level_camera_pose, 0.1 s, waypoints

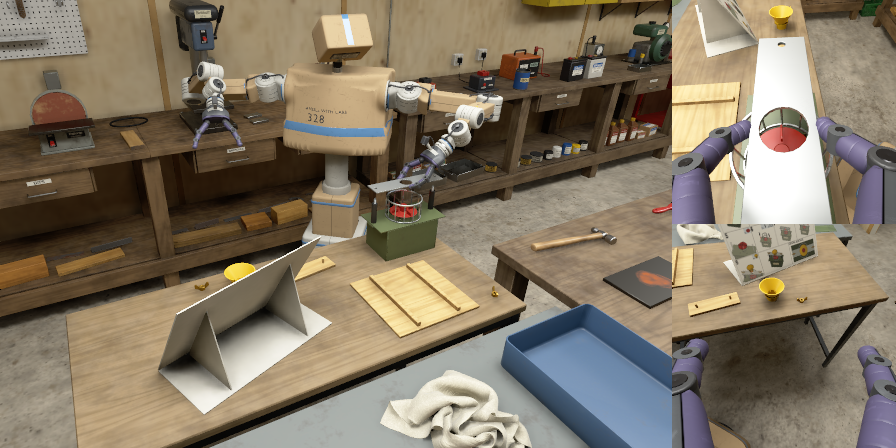R -393 604 1609, 15 57 -81, -98 -1 -19, 126, tips 0 -74 146, 0 74 147. L 239 683 1492, -73 58 -36, -44 -1 90, 51, tips 0 34 146, 0 -34 146. Base. Camera 924, 1 49 87, 100 -1 0
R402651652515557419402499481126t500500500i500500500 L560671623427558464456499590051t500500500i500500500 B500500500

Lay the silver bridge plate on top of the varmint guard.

R401651652515557420402499481126 L560671623427558464455499589037t500477493i500534489
